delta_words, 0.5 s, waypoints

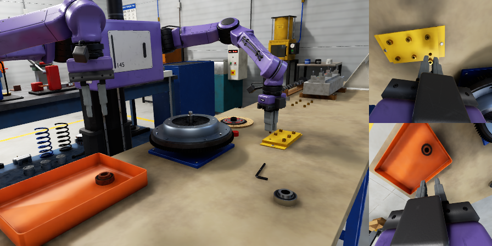R -215 140 626, 1 100 0, 94 0 34, 22. L 300 302 942, -1 100 0, -85 -1 -53, 12. Base. Camera 361, -1 28 96, 100 5 0

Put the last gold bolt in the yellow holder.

R right 0 L down 12 near 1 tipaway 0 close 12 B500500500
